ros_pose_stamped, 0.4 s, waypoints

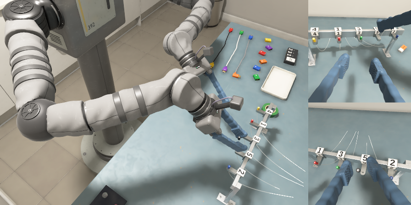R 750 -159 191, 71 24 -67, 32 -95 0, 28. L 644 -51 170, 84 -31 -44, -34 -94 0, 40. Camera 718 -556 750, -34 53 -78, 84 55 0
right_pose: {position: {x: 0.7500, y: -0.1586, z: 0.1914}, orientation: {x: -0.901, y: -0.146, z: -0.403, w: 0.067}}
right_gripper: {position: 0.0280}
left_pose: {position: {x: 0.6442, y: -0.0513, z: 0.1701}, orientation: {x: 0.836, y: -0.148, z: 0.520, w: 0.091}}
left_gripper: {position: 0.0402}

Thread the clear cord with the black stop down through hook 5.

right_pose: {position: {x: 0.7468, y: -0.1578, z: 0.2098}, orientation: {x: -0.950, y: -0.108, z: -0.292, w: 0.032}}
left_pose: {position: {x: 0.6442, y: -0.0513, z: 0.1701}, orientation: {x: 0.836, y: -0.148, z: 0.520, w: 0.092}}
